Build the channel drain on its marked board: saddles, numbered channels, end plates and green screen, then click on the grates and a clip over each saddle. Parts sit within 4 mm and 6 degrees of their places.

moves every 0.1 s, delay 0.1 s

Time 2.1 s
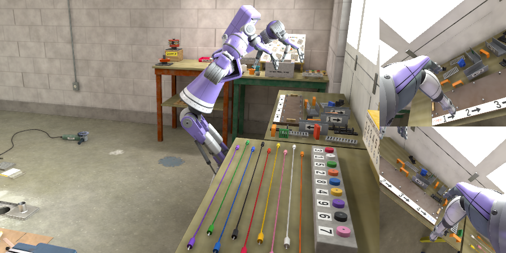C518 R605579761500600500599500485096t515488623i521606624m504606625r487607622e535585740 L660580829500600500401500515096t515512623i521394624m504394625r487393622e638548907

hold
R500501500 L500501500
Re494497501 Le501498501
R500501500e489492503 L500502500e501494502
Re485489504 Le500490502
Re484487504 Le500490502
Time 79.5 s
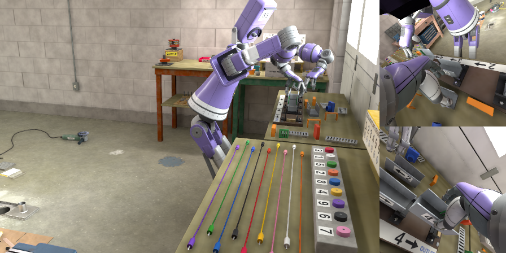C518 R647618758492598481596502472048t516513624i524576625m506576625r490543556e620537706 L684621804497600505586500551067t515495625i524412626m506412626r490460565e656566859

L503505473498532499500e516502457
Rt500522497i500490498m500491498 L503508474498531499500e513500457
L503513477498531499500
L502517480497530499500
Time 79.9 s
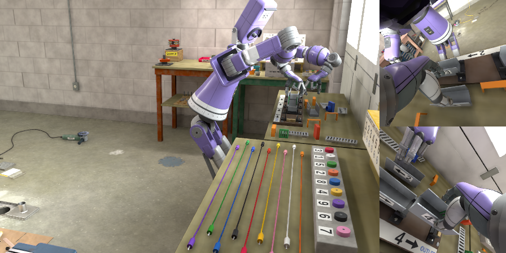C518 R647618758492598481596502472048t515513624i524576625m506577625r490543556e620537706 L686624793499600503600500507067t515495625i524412626m506412626r490460565e662567841

L501523487498523500500
L501523493499515500500
L501515498499507500500
L500506499
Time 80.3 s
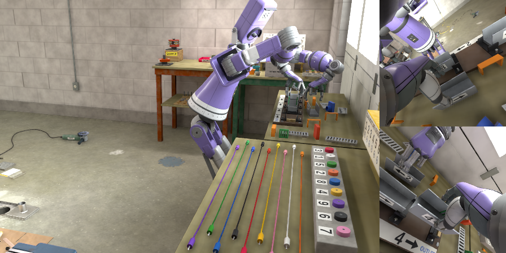C518 R647618758492598481596502472048t514513624i524576625m506577625r490543556e620537706 L686633790499600500598501482067t515495625i524412626m506412626r490460565e663572833

L500500500500500499500
hold
hold
R500504500499501499500 L500508500
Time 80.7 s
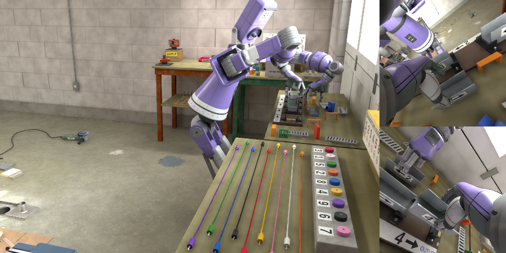C518 R647618758492598481596502472048t514513624i524576625m506577625r490543556e620537706 L686633790500600500598500482067t515495625i524412626m506412626r490460565e663572834

R500508500499502497500 L500516500
R500514501499502498500 L500520500
R500518501 L501517500t500498500i500502500m500503500e500506497
R500519500 L500512500t500496500i500504500m500505500e500502498
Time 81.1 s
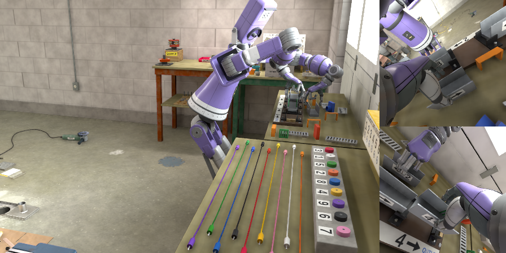C518 R647623758494598480595499470048t514513624i524576625m506577625r490543556e623540709 L686640790500600500598500482066t515494625i524413626m506413626r490460565e663575833

R500518500 L500507500t500496500
R499516500499500500500 Lt500496500i500504500m500505500
R500514501498500500500 Lt500496500i500504500m500506500
R500513501497500501500 Lt500496500i500505500m500506500
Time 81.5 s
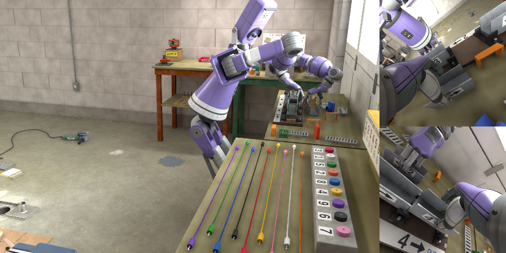C518 R647630758494597478595499469048t514513624i524576625m506577625r490543556e626544711 L686641790500600500598500482056t515490625i524418626m506419626r490460565e663575832

R500511501497500501500e507513505 Lt500496500i500505500m500506500
R500509500t503522496m499490497e505513501 Lt500501500i500505500m500501500
R500507500e504513499 Li500505500m500501499
R500505501 Li500501500m500502499
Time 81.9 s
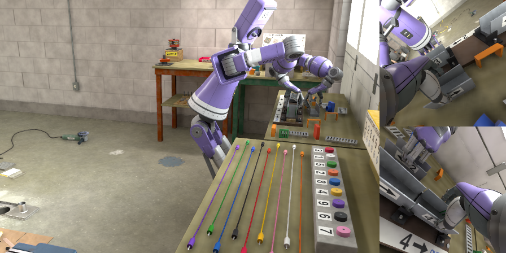C518 R647635758493597476595499469048t515513624i524576625m506577625r490543556e628550712 L686642790500600501598500482052t515490625i524423626m506423626r490460565e663576832

R501500503 L501498500t500490499i499503499m500505498
R500503501502500500500 Lt501482498i499506499m500508498r500500497
R500502499503500499500 Lt501477497i499509499m500510498
R499502498503500499500 Li499509499m500510498
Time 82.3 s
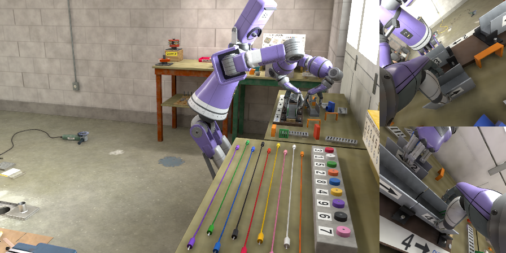C518 R647635758494597478595499469048t515513624i524577625m506577625r490543556e628551711 L686642790500600500598500482049t515487624i524424625m506424625r490460563e663575832

R500502499502500499500 Lt501479497i499511498m500512497r500500497
R500502499
Lr500499497
hold
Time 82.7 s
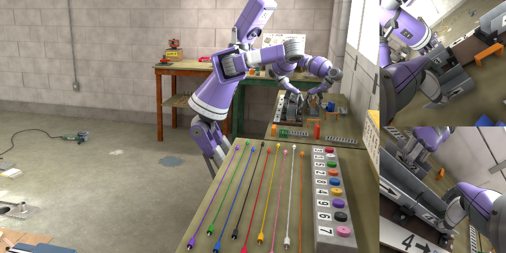C518 R647635758494598480595499470048t515513624i524576625m506577625r490543556e628551710 L686641790500600500598500482048t515487624i524424625m507424625r490459560e663575832

Lr500499497
Rt501516498i499492499m500493498 L500498500
R500501499t500505500i500497500m500497500 L500487500
R500500499t500499500i500501500m500501500 L500474500r500499498
Rt500499500i500501500 L500462500
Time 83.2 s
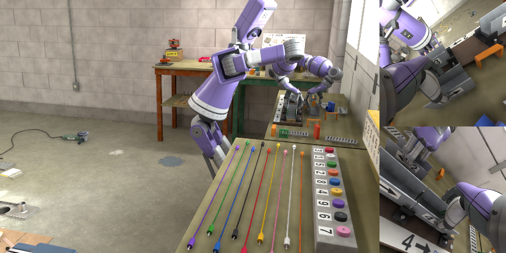C518 R647635758494598480595499470050t515512624i524577625m506577625r490543556e628551709 L686638790500600500598500482048t515488624i524424625m507424625r490459557e663573833

Rt500499500i500502500m500502500 L500454499
R500500500t500498500i500503500m500502500 L500452500e499476502
R500498500t500495500i500507500m500506500r500499501 L500456500e498477501
R500490500t500494500i500509500m500509500r500499505 L500473500
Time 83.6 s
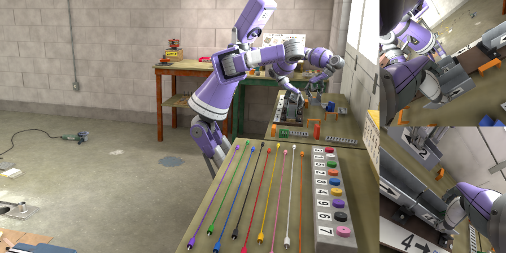C518 R647635758494598480595499469055t515510624i524580625m506579625r490543556e628551709 L686620790500600500598500482048t515488624i524424625m507424625r490458556e662564835

R500481500t500496500r500497507 L500490500
R500475500r500498507 L500500500
R500473500r500499505
R500482500r500500503e493485498
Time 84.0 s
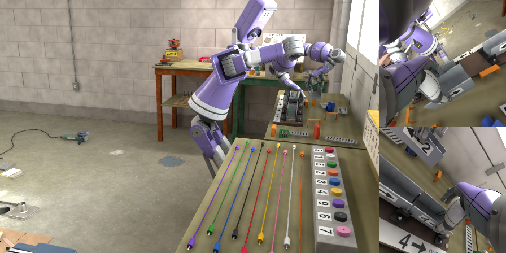C518 R647627758495598480595499469067t515505624i524588625m506588625r490540563e625545707 L686615790500600500598500482048t515488624i524424625m507424625r490458556e662563834

Rt500501500e497492501
Rr500500501
hold
hold
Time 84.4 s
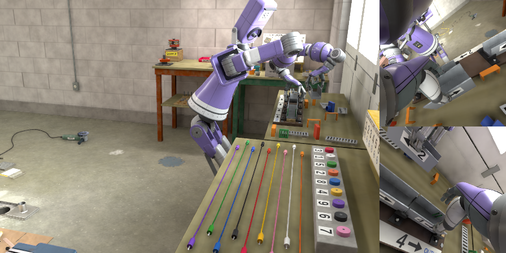C518 R647624758494598480595499469067t515506624i524588625m506588625r490540566e624543707 L686615790500600500598500482048t515488624i524424625m507424625r490458556e662563834

hold
B500501500
B498505500
B496510500
B494516500
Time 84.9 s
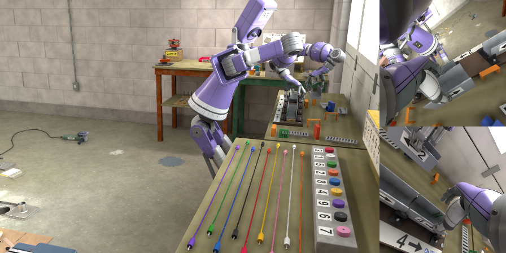C518 R647624759494598480595499469067t515506624i524588625m506588625r490540566e624543709 L686615790500600501598500482048t515488624i524424625m507424625r490458556e662563836

R499499502 B492522500
B490526500
B489530500
B488533499
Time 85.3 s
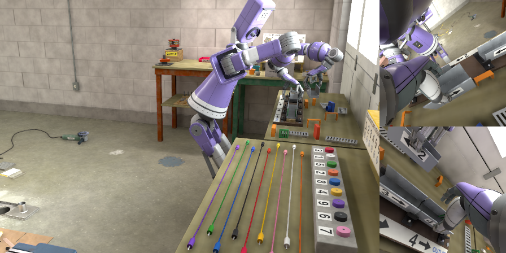C518 R646624769494598480595499469067t515506624i524588625m506588625r490540566e623543720 L686615801500600500598500482048t515488624i524424625m507424625r490458556e661563847

B487536499
B486537500
B485538500
B485538500
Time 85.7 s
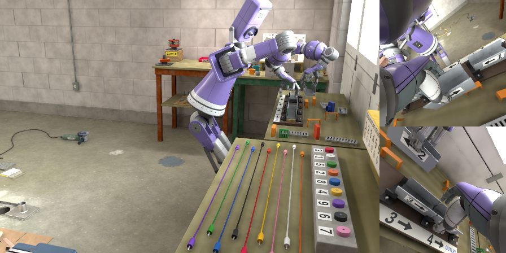C518 R645624785494598480595499469067t515506624i524588625m506588625r490540566e622543737 L685615817500600500598500482048t515488624i524424625m507424625r490458556e660563863

B486537499
B487535500
Lt502478497i500509499m499512497r500499500 B488533500
B489530500
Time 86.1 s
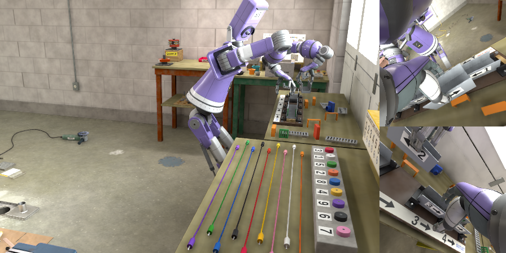C518 R644624801494598480595499469067t515506624i524588625m506588625r490540566e621543752 L684615833500600500598500482048t515488624i524424625m507424625r490458556e660563879

B490527499
B492521499
B494516500
B496511500
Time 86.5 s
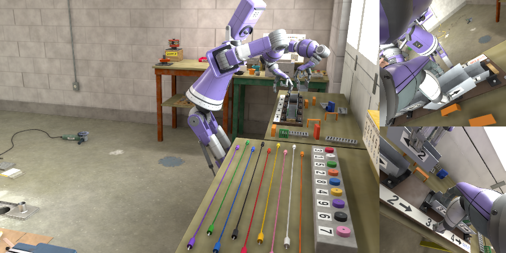C518 R643624812494598480595499469067t515506624i524588625m506588625r490540566e620543762 L683615844500600500598500482048t516488625i524424626m506425625r490457556e659563889

B498506500
hold
hold
R501500486501499500500t500501500i499498500m500499500 L498500496500487500500
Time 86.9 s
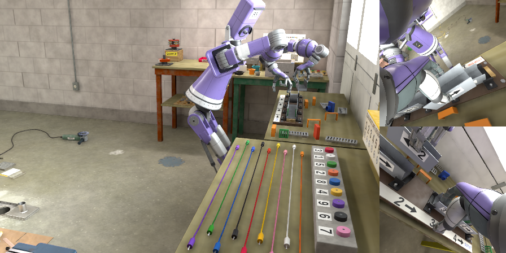C518 R643624814494598480595499469067t515506624i524588625m506588625r490540566e620543764 L683615846500600500598500482048t516488625i524424626m506425625r490457556e659563891

R502500473t500507500i499493500m500493500 L495500494500474500500
R504500460502498499500t500512500i500488500m500488500 L494500493500467500500
R505500453502497499500t500512500i500488500m500488500e468501451 L494499492500468500500e496498523
R505500447502497499500t500511500i500488500m500488500e460502448 L494499492499468500500e495496525
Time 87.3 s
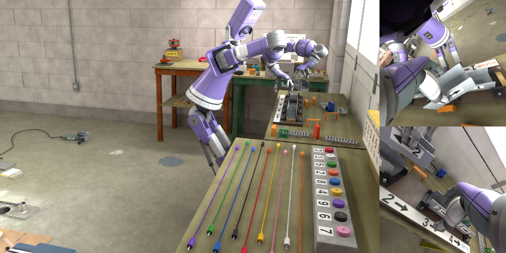C518 R645624802495598482596499471050t515514624i524579625m506579625r490540566e611544747 L681615843500600501598500517048t516488625i524424626m506425625r490457556e658564898

R505500445502498500500t500509500i500495500m500495500e454505450 L494499492499467500500e493496526
R505500446502498500500t500502500i500495500m500495500e452508455 L495499493499468500500
R505500445502497499500t500503500e448515458 L494500493499468500500
R505499445502497499500e445522460 L494500493499468500500
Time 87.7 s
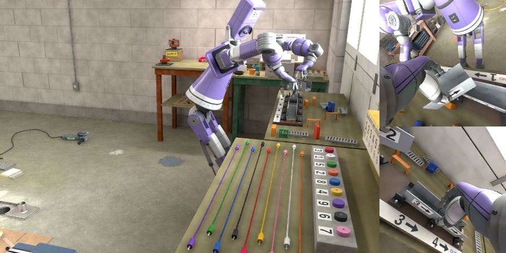C518 R647624779496599485597500475033t515523624i524570625m506571625r490540566e591547728 L679615840500600500580500560048t516488625i524424626m506425625r490457556e655562909

R505500445502497499500t501509498i500495499m500496499r500500498e447525468 L494500493500467500500t500478496
R505500445502497500500t500502500i500499500m500499500r500500501e449527474 L495499492500467500500
R505500446502498500500t500499500i500501500r500500501e456525482 L494499492499468500500
R506500444502498499500r500500501e458519487 L494499493499467500500
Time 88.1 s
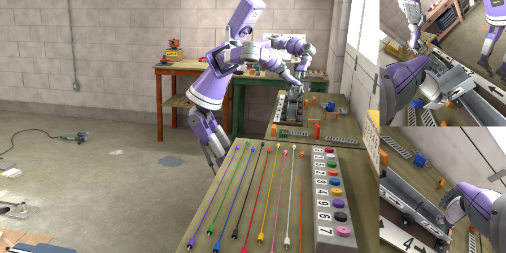C518 R649624757497599488598500479025t515527624i524567625m506568625r490540566e570558716 L676615837500600500544499590048t515487624i524424626m506424625r490457556e650560919

R506500444502497499500 L494500493499467500500
R505500446502497499500 L494500492500468500500
R505499446502497499500 L495499492500468500500
R506500445502497500500 L494500492500467500500
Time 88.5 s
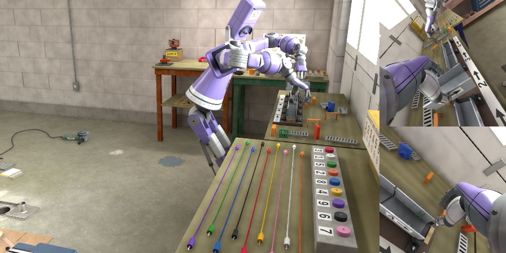C518 R651624734499600492599500483029t515524624i524569625m506568625r490540566e558564714 L674615834501600500499500600048t515487624i524424626m506424625r490457556e646554924

R506500446502497500500 L494500492499468500500e495484500
R506500444502497500500 L494499492499467500500e498485494
R505500445502497499500 L494500493500467501500
R505500444502497499500 L495500492500466500500
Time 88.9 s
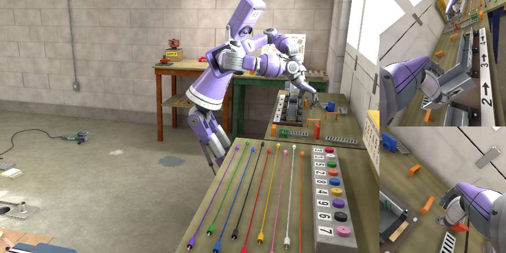C518 R654624711499600495599500487029t515524624i524569625m506568625r490540566e556565714 L671615831501600500454500589048t515487624i524424626m506424625r490457556e645547922

R505501446502497500500 L496501492500467500500
R506502447502497500500 L495502492500467500500
R506504450 L495503492500468500500
R504512461501498499500 L496505493500468499500e511492466
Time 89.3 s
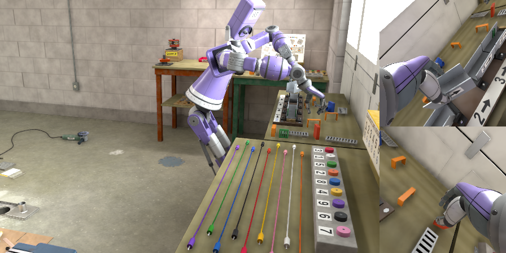C518 R656624689500600499600500491029t515524624i524569625m506568625r490540566e564567714 L669616828500600501419500559048t515487624i524424626m506424625r490457556e649544913

R502518475 L496508494500472499500e510494467
R500514488 L498506497500482500500e506497478
R500505496 Le502499492
hold
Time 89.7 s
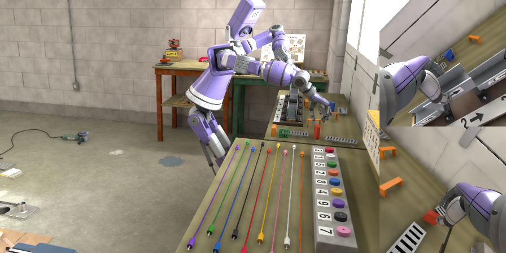C518 R657630680500600500600500493029t515524624i524569625m506568625r490540566e569570715 L668618825501600501404500530048t515487624i524424626m506424625r490457556e651543903

R500499500
hold
hold
R500508501 L499504500500500499500
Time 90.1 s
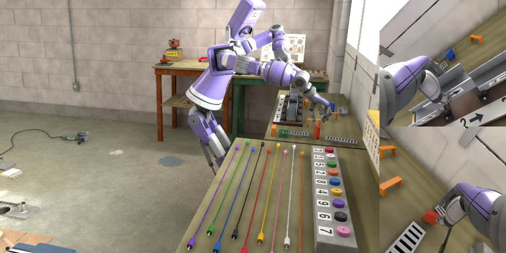C518 R657630680500600500600500493029t515524624i524569625m506568625r490540566e569570715 L668618826500600501404500530048t515487624i524424626m506424625r490457556e651543903

R500516502500499501500 L498509501500501498500
R500520501 L498515501
R500517500t500503500i500498500m500498500 L499518500
R499513500t500505500i500496500m500496500 L499519500
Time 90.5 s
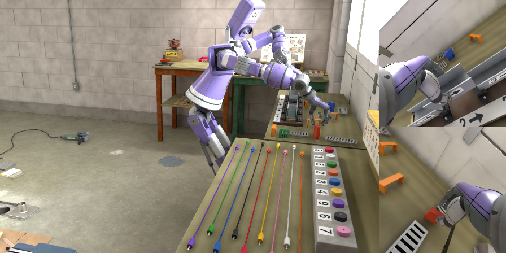C518 R657636680499600500600501493029t515524624i524569625m506568625r490540566e570572715 L668623826502600501405502530048t515487624i524424626m506424625r490457556e653546902

R500507500i500496500m500496500 L500519500501500500500e505508494
R500503500t500504500i500495500m500496500 L500517500e504507492
Rt500504500i500495500m500496500 L500514499502500499500e504505491
Ri500495500m500495500 L500512499503500499500
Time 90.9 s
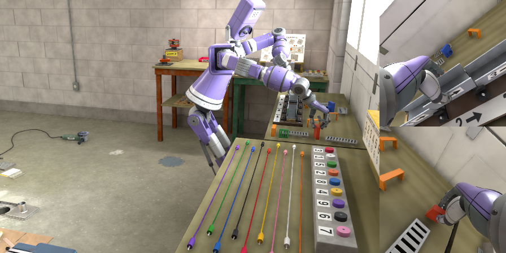C518 R657639680499600500600501493019t515530624i524564625m506563625r490540566e571573715 L667630826502600502405502530048t515487624i524424626m506424625r490457556e655549899

Rt500504500i500495500m500495500 L500511499503500499500
Rt500504500i500495500m500495500 L500510500
Rt500500499i500499500m501500500 L499507500
Rt501508498i499497499m500497499r500500499 L499504499
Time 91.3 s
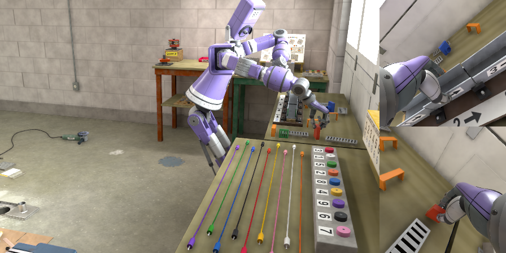C518 R657639680500600500600500493013t515532625i524559626m506559626r490540566e571573715 L668634826504600505405502530048t515487624i524424626m506424625r490457556e656552897

Rt501515495i499494498m500494497r500500497 L499501497
Rt502520493i498491496m499491495 L500501498498500501500
Rr500500497 L500502501497500501500
Rt502519493i498490496m499490495r500500497 L500502502497500501500t502479497i499510498
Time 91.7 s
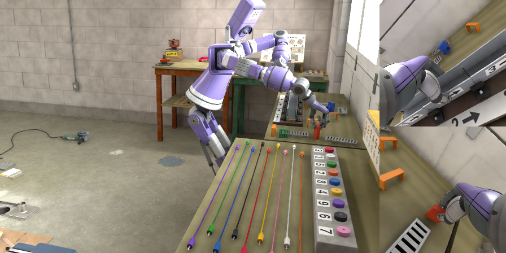C518 R657639680499600500600501493010t515534624i523559625m506559625r490540563e571573715 L667635825503600504405502530048t515487624i524424626m506424625r490457556e656553898

Rm500491496 L500502501498500501500
Rt502518494r500500497
hold
Rr500501497
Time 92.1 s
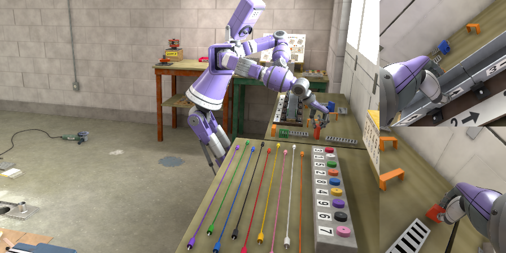C518 R657639680499600500600501493010t515534624i523559625m507559625r490540560e571573715 L667636826502600501405501530048t515487624i524424625m506424625r490457556e656553899

hold
R500498500 L500501500t502484498i499507499m500509498
R500492500r500501498 Lt500494500i500502500m500503500
R500483501 L500500500t500501500i500499500m500499500
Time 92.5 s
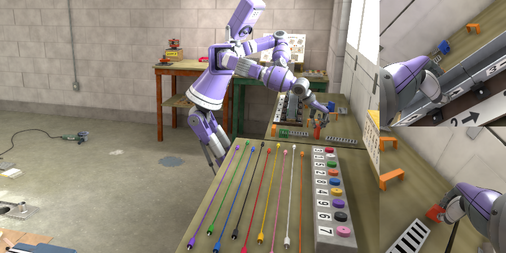C518 R657637680499600500600501493010t515534624i523559625m507559625r490542557e570573715 L667636826502600501405501530049t515488624i524424625m506424625r490457556e656553899

R501473504500498500500 Lt500501500i500499500m500499500
R502465509500496500500 Lt500501500i500498500m500498500
R503461520500493500500e490483500 L500500500t500502500i500498500m500498500
R504460532500491500500e491483499 L500497500t500503500i500497500m500497500
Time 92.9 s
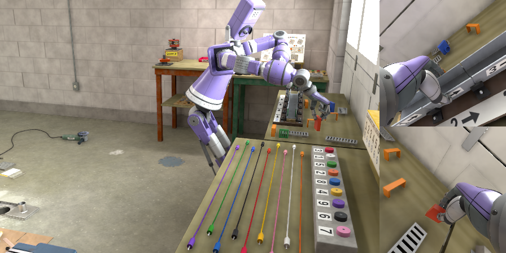C518 R657624685500600500600500499010t515534624i523559625m507559625r490542556e568568715 L667636826502600501405501530053t515490624i524422626m506422626r490457556e656553899

R505467542500490500500e489486500 L501486501t500507500i500490500m500490500r500502504e496490504
R507475549500490500500t501517494i499491497r500501500e492490500 L503474503t500504500r500503506e492480508
R507486553501490500500e496494499 L512465510r501503507
R507492555501489500500e500496500 L522465519500501500500r500501506
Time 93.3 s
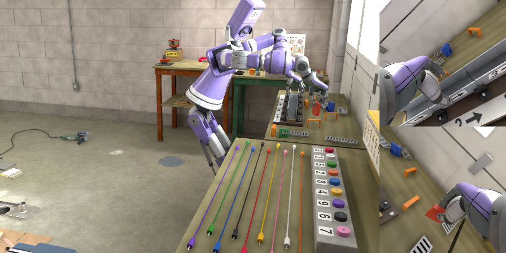C518 R660614704500600499599500513010t515534624i524559625m507559625r490543556e564563715 L669627827502600502405501530068t515495624i524412626m506413626r490460561e653547903

R508495556500489500500e503496500 L532472527r500500504
R508499556500490500500e507495502 L538485533499501501500t500499500e486510543
R508501557501490500500e510494502 L543494536500501501500r500500501e489523541
R507499556501490500500 L543499537500502500500r500500501e489519532
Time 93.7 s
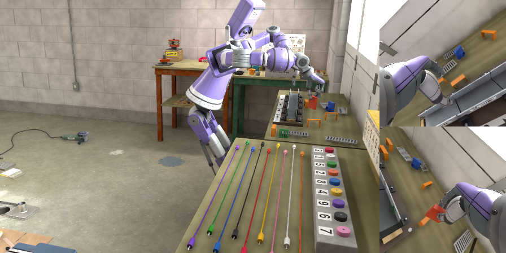C518 R663612727500600499596500528010t515534624i524559625m507559625r490543556e567561715 L684619840501600501405501532068t515495624i524412626m506412626r490460565e647549920

R507499556500489500500 L543500537
R507501554500489500500 L543500537500501500500
R507500555500489500500e521492507 L543500537500501500500
R508500557501489500500e524490509 L544500537500501500500
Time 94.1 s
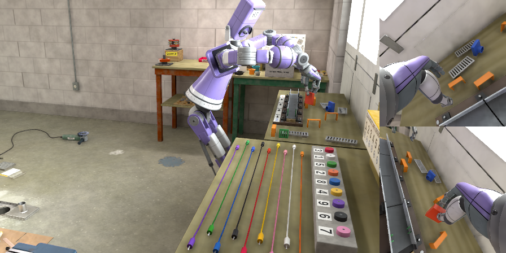C518 R666612751500600499590500543010t515534624i524559625m507559625r490543556e574559718 L702619856500600501406500534067t515494624i524412626m506412626r490460566e643553928

R508499557501490500500e527490511 L543500537500502500500e498514508
R507501557500490500500e529492513 L543501537e500514505
R507500556500489500500e530492515 L543501538
R507499555500489500500e531493517 L543499536500501499500
